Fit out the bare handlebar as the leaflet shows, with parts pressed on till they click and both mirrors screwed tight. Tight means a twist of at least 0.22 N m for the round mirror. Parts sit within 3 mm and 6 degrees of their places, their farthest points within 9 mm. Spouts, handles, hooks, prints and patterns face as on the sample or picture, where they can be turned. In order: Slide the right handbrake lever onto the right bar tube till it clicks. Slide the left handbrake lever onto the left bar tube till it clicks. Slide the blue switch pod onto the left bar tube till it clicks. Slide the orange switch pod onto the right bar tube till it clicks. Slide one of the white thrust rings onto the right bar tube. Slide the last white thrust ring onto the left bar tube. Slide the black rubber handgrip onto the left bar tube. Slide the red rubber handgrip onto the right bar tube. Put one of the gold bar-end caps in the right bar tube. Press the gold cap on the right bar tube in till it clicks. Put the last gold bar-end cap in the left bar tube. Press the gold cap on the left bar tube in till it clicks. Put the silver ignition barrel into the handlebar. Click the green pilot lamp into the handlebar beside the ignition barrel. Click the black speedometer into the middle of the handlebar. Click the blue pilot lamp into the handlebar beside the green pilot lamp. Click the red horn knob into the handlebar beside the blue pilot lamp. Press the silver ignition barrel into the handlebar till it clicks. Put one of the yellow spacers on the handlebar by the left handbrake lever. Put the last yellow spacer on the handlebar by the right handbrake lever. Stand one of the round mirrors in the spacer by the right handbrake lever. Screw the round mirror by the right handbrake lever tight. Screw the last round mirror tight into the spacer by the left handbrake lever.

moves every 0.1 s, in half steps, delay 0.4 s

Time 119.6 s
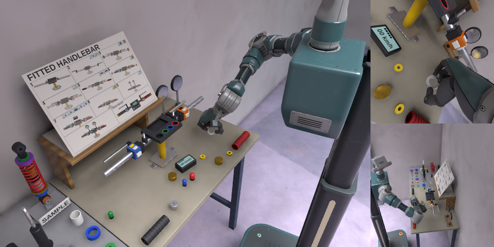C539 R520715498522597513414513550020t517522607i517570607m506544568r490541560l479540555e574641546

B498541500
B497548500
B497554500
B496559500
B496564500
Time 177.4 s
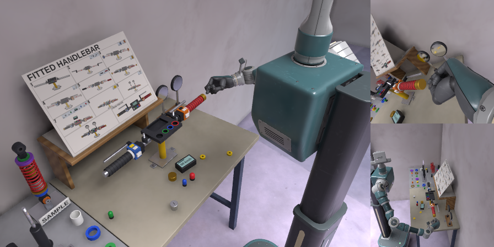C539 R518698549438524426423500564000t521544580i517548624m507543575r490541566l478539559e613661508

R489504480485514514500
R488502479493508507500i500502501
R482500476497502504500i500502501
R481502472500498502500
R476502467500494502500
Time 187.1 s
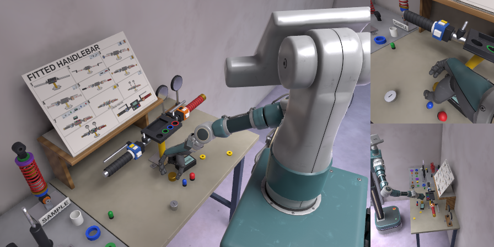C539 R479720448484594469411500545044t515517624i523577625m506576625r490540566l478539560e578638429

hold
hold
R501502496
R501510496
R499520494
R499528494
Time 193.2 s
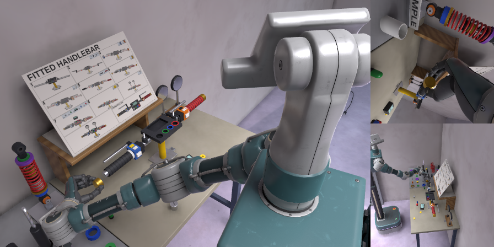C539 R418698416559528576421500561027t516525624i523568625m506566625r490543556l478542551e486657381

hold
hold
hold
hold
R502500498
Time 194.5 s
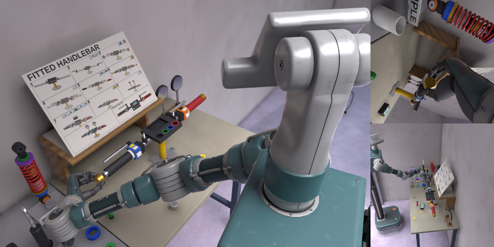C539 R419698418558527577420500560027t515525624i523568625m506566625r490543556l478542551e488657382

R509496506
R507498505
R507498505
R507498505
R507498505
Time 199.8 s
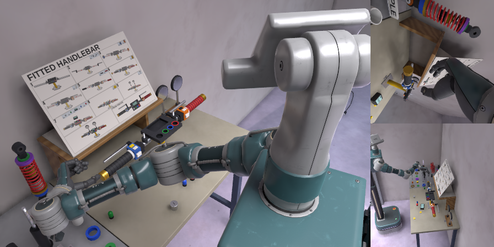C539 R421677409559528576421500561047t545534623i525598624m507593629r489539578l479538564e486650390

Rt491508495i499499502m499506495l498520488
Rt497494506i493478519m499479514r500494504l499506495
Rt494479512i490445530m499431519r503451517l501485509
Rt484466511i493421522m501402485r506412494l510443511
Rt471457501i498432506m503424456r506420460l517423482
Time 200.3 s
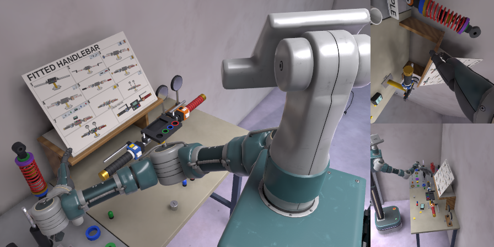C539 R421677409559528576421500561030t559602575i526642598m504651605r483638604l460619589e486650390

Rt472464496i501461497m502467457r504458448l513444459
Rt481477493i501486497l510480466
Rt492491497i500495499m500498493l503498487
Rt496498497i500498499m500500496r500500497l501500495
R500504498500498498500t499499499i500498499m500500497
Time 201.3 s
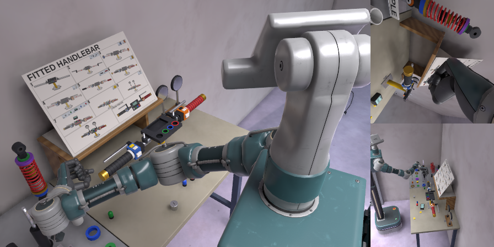C539 R421679410557526578419503559000t521545581i517548624m506544575r490541566l478539560e487651390

R496566520501474464500i500501500
R497544514500482476500
R499524506500490488500i500499500
Ri500499500
Ri500499500
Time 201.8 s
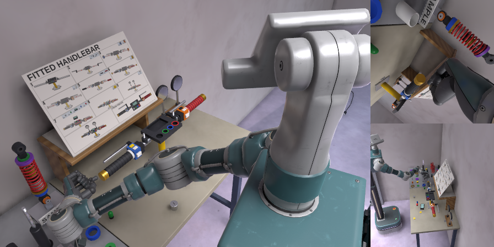C539 R419695416546510588414528542000t521544580i518546624m506544575r490541566l478539560e490655390

R502496498500500500500i500502501
hold
hold
R502498500
R505498505
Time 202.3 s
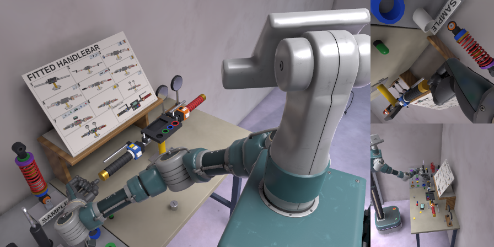C539 R419698417543507590414533538000t521544580i517547624m506544575r490541566l478539560e491656390

R510498510
R514500515e505494515
R514500521500502498500
R513500527502504498500
R520502536504506499500
R525502543504508499500i499502501
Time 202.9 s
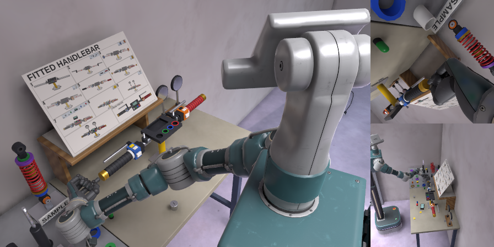C539 R420698419543507590414533538000t521544580i518548625m506544575r490541566l478539560e492656393

R528502548
R529502550503508496500i499505502
Ri499505502
Ri498507502
hold
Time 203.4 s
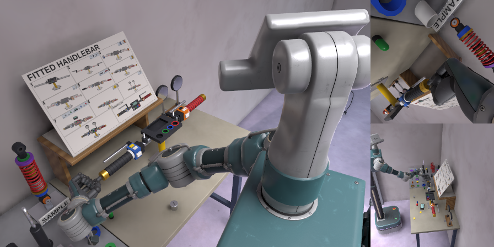C539 R420698420543507590414533539000t521544580i518544623m506544575r490541566l478539560e492655393

R532502547505506497500i498508503
Ri498507503
Ri498508503
R531500544i498509503
R526500535i498510503
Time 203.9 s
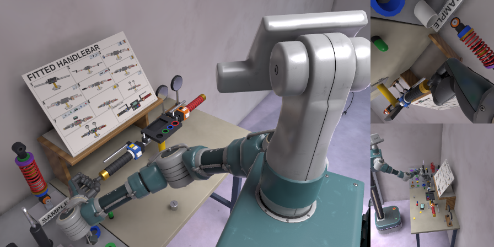C539 R419698421544507590414534539000t521544580i518543622m506544575r490541566l478539560e492655394

R516500523502504498500i498509503
R502498498502500498500i498510503
R490498476500498500500i498510503
R484496467500496500500i498511503
R482496464500496502500i499506502
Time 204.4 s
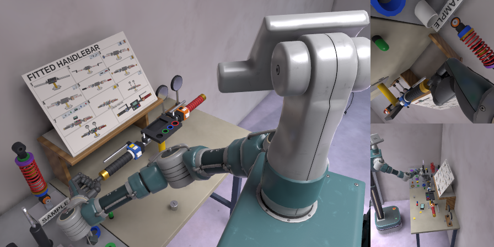C539 R420698420544507589415534540000t521543580i518544623m506544575r490541566l478539560e492655393

R489496474i500497499
R496498487i501494498
hold
hold
Ri500498499
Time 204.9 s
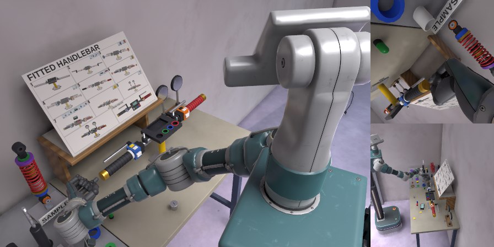C539 R418698416543508590414533538000t521544580i516554626m506544575r490541566l478539560e489656388

Ri500498499
Rt500501502i500501501
Rt499498517i499517504m499501511
Rt497481538i501537505m499513534
Rt496458540i503544502m499544547
Rt496449523i503537497m501557535l501500500
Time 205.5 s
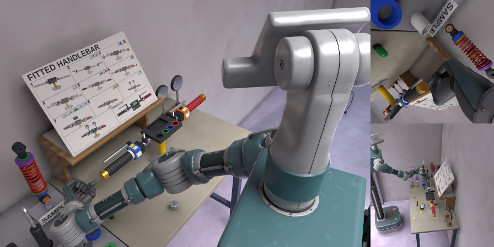C539 R417698415543507590414533538000t521544581i517548624m506544575r490541566l478539560e489656388

Ri502524495m501546514
Rt499482497i504512497m501523501
Ri504504499
hold
R503500496498500500500t499507501i501496501m500497500
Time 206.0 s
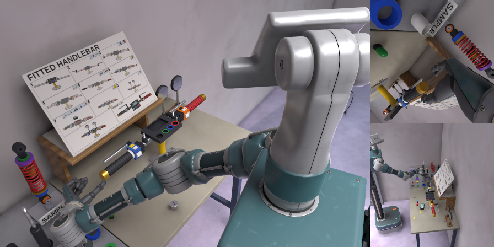C539 R417698415543507590414533538091t516494625i520602625m506598626r490541566l478539560e489656388

R511502496494498501500t500514502i500491501m500491500
R523506496484498501500t500517501i500488500m500488500
R544512494469496502500t500513500i500489500m500488500
R561518491457494504500t500511500i500489500m500488500e564512575
R575524489446492506500t500508500i500487500m500488500e583514582
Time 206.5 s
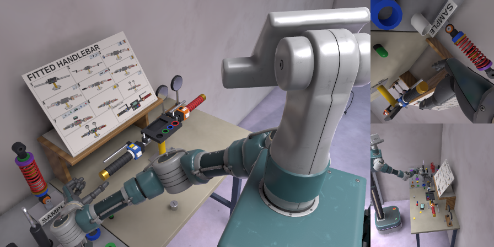C539 R418698414542509590414534537090t515495624i523600626m506601625r490541566l479539560e490656389

R581526490442492508500t500509500i500488500m500488500e595514578
R583528491440494507500t500505500i500495500m500494500
R583528491438494507500t500503500i500495500m500495500
R581530490438492507500t500498500i500499500m500499500
R583530493438492507500t500507499i500496499m500496499r500500499l500501499
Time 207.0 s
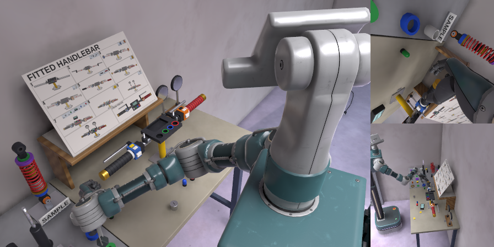C539 R433705412536545582410540517052t515514624i523580625m506581625r490541566l479539560e508659407

R584530495440492507500t500502500i500499500m500498500r500499500
R587530500439492509500t500507499i500496499m500496499r500500499
R596528511443490514500t501514497i500492499m500492498r500500497l501500498
R601522525445488520500t500498500i500501500m501500500r500500501l501500500
R601516535451488526500r500500501
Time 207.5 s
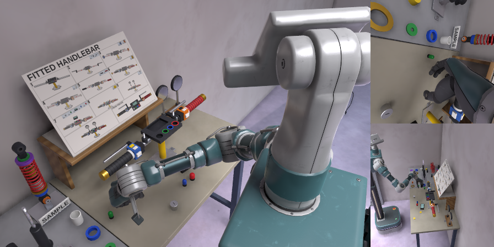C539 R453713409526583549407536489041t515520624i523575625m506576625r490540566l478539559e538659421

R594510540456492527500
R569506535470496521500m500502501
R542504524481498515500
R519504510
hold
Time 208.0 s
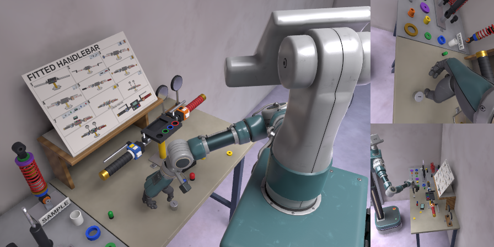C539 R477719414507599509406509469041t515519624i523575625m507574625r490540566l479539559e572642430

hold
hold
R501498496
hold
R501502496
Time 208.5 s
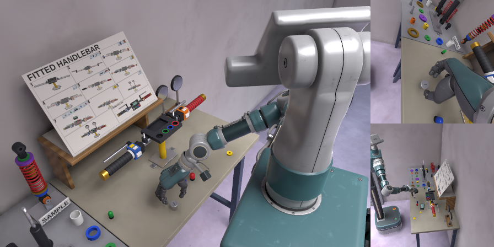C539 R482720417500600500405500467042t515518624i523575625m507576626r490540566l479539559e577635431

R501508496
R501518496
R500526498
R500530498
R501530496
R501522496
R501514496
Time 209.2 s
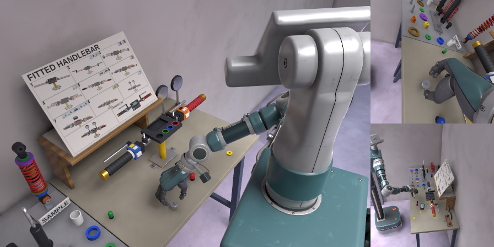C539 R482723417500600500405500467042t515518624i523575625m507576626r490540566l479539559e576638430

R500506498
hold
hold
Rm500499500
R501500496t500505501i500496501m500494500
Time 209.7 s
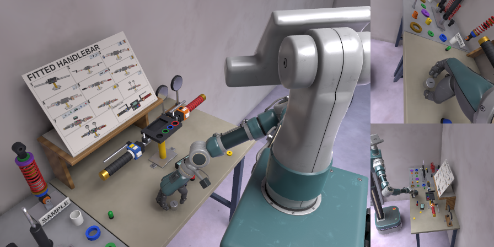C539 R482729417500600501406500467042t515518624i523575625m507576626r490540566l479539559e575641429

R501502496500500502500
Rt500505500i500495500m500494500
Rt500506500i500494500m500494500
R501500496i500494500m500494500
Rt500505500i500494500m500494500
Rt500505500i500494500m500494500
Rt500501500i500494500m500499500
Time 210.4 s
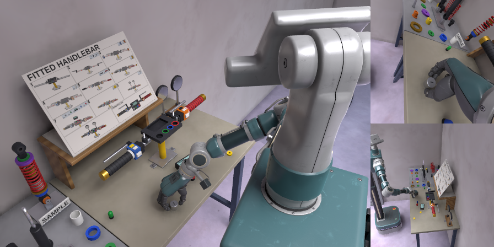C539 R482729417499600500405500467031t515523625i523570626m507569626r490540566l479539559e575641429

Ri500494499
Rt500508498i500497499m499495498
Rt501515496i499496498m499492497r500500497l500500498
hold
R500496498t501514496i499494498r500500497l501500497
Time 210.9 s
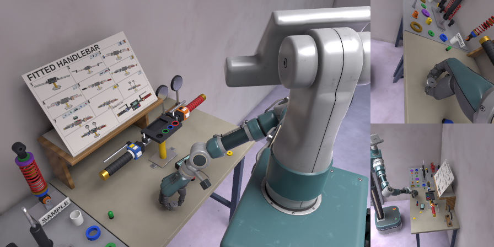C539 R482729417499600500405499467021t515527625i524562626m507563626r490540566l479539559e575641429

R500490498r500500497
R500480498l501500498
R500464502r500500497l500500498
R496444509
R489424524502498498500r500501497l500500498
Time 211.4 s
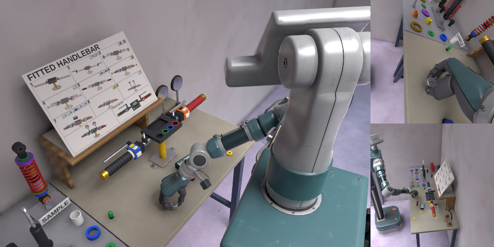C539 R482729417499600500405500467018t515529624i524562625m506562626r490540562l479539556e576641429

R482410543504494499500
R477402561504492499500t501514496i499492498m500492497r500501498l500501498
R473398572504492499500t501516495m500491496
R469396578506492499500t501518495i498491497m500490496r499501499
R469396580506490499500r499501499l500501499
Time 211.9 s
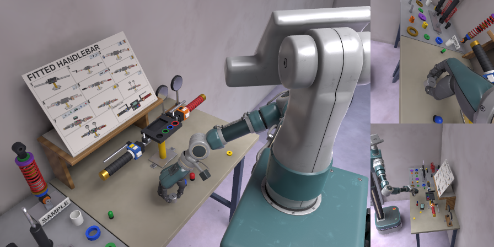C539 R481716421500600501406500466018t516529624i524562625m506562626r490541558l479540553e577633432

R471402582504490499500e466496510
R474416589500488500500r500501499l500501499e453506510
R478442598498486500500e440520507
R482470598494482501500e424528504
R487496581492484501500
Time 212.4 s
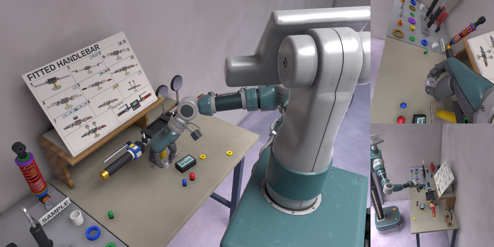C539 R474690441500600506409503459017t515529624i524562625m506562626r490542557l478541551e572628434

R494512556494488499500
R499518528498494500500
R502514509
R502508498
hold
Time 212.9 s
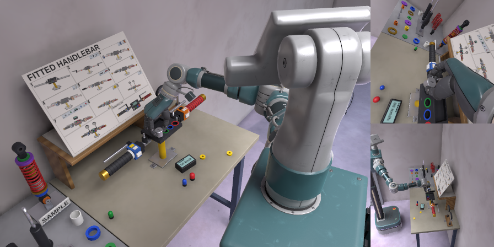C539 R469681465499600500415499447017t515529624i523562625m506562626r490543556l478542551e556633436

hold
hold
R500500498500498502500
R500500498499496504500
R500502498499496504500
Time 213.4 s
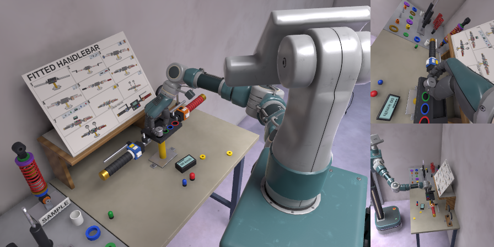C539 R469684466499600500416499446017t515529624i523562625m506562626r490543556l478542551e554634435

R500502498499496504500
R501502496
hold
hold
hold
R500500498
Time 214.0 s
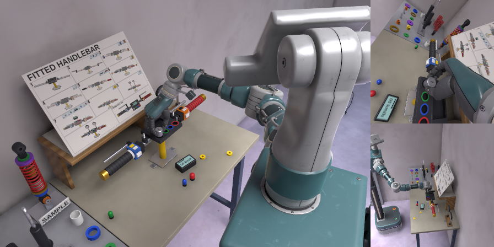C539 R468684467496600499417497444017t515529624i523562625m506562626r490543556l478542551e553635435

R500502498
R501506496
R501508496
R503506496
R503506496
hold
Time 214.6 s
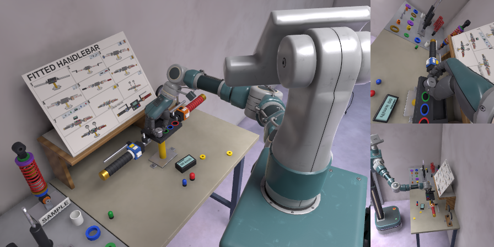C539 R468685467496600499418497444017t515529624i523562625m506562626r490543556l478542551e553636435

hold
hold
R501506496t502526491i498487495m499487494
R503512496t503530488i498485494m499485493
R503518496498498498500t503531487i498485494
R503522496
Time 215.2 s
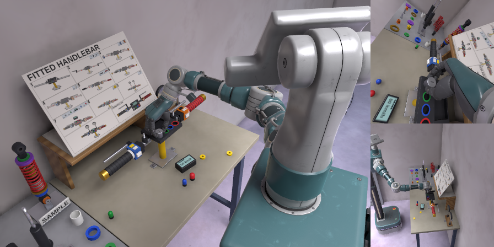C539 R468686466496600499418496444017t515529624i523562625m506561626r490543556l478542551e553636435

R503524494t503530488i497485494m500485493
R503526494499500496500
hold
hold
R503520494t502524492i498489496m499489495
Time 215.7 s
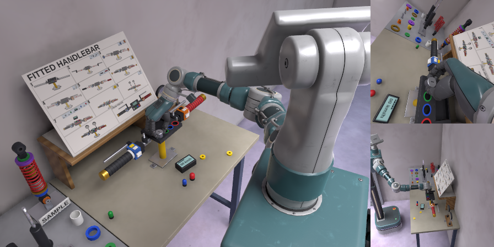C539 R469688466496600499418496443016t515530624i524561625m506561625r490543556l478542551e552637435

R503512496500500500500t501508498i499496499m500496499
R501506496t500499500i500501500m500501500
R500500498500502500500t500499500i500501500
R500498498t500498500i500502500m500502500
Rt500498500i500502500m500502500
R503490496t499495500i500505500m500506500r500499501l500499501
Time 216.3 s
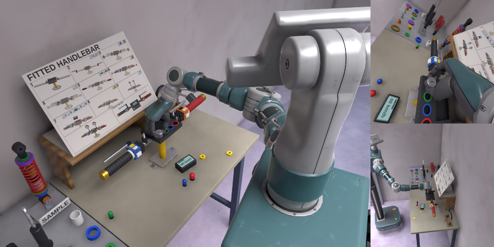C539 R468688467497600499418497443017t516529624i524562625m506562625r490543556l478542551e552637435

R503480496t499493500i500507500m500508500r500497503
R503462496t499496500m500506500r500498506l501498505
R503452496500498500500l501499503
R501454496t500501500r500500503l501499506
R501468496r500500502
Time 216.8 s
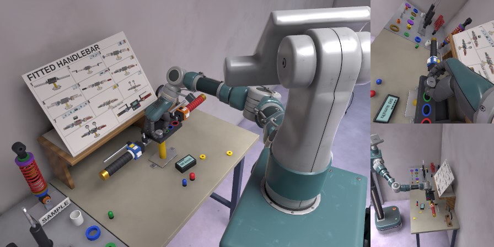C539 R468687467497600499417497444027t516524624i524567625m506567625r490542557l478541551e552636435

R501482496r500500502
Rr500500502l500500502
Rr500500502
Rr500500502
hold
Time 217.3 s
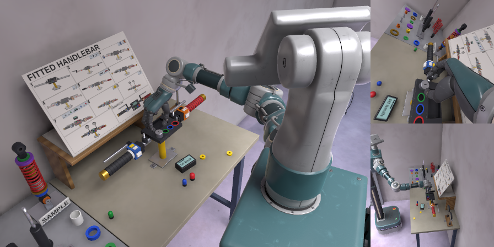C539 R468677467497600498418497443034t515522624i524571625m506571625r490540563l479539558e553633436

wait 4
R501502492502506500500i499499500m500499500
R501508486502514498500t500507499i499497499m500497499r500500499l500500499
R501514474505526495500t500501500i500498500m500498500r500500501l501500500
R499520461507536493500t500504500i500498500m500498500r500501500e547488500
R499526451510546492500t501513497i499493499m500493498r500501498l500500498
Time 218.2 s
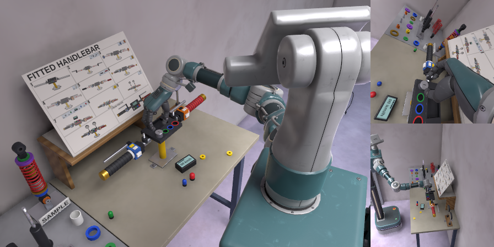C539 R468677466497600499417497444033t515522624i524571625m506571625r490540566l479539560e554633436

R498530445510554492500t500501500i500499500m500499500r499500500l500499500
R496532442510558492500t501508498i500496499m500495499r500500499l500500499
R495534440510558492500t499493502i501503501m500503501r500500501l500500501
R495536440510558490500
R496536442508558489500r500500501
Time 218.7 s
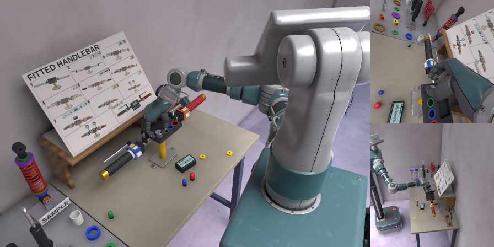C539 R468683457504600505403506475017t516533623i523565624m506565624r490541565l479539559e565630435

R496534444510558492500i500501500
R494532444510560492500
R485534438509560494500
R473534434509558498500
R457534425506558503500
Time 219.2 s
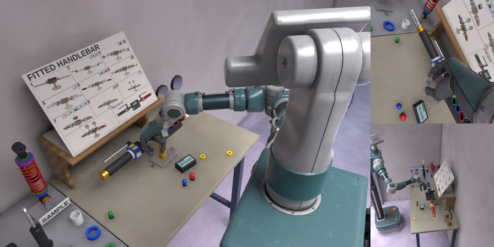C539 R467693443517598508404514526026t515526624i524568625m506568625r490540566l478539560e565633435

R442534416504558509500
R431536408504558513500e398576447
R426536403503558515500
R424536403503558515500
R424536403503558515500
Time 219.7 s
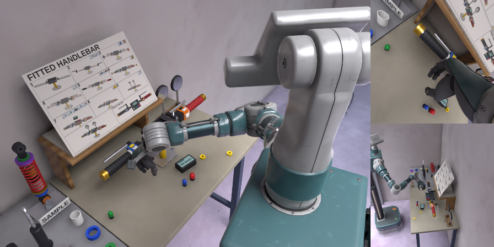C539 R459702426520598503430512570027t515526625i524568625m506568625r490540566l478539560e547651428

R427534409505554515500
R431534420503550515500e411532408
R445530447504540513500e432516429
R457524480502530511500
R474520518501518506500
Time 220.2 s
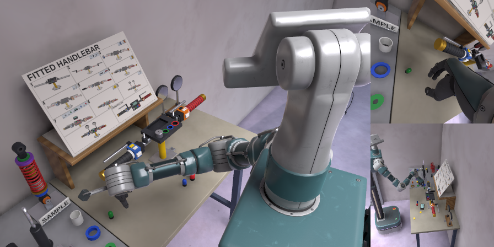C539 R439711402507600499472503596027t515526625i524568625m506568625r490540566l478539560e520668407

R484514542
R491510551
R492508545
R494506531
R499504518
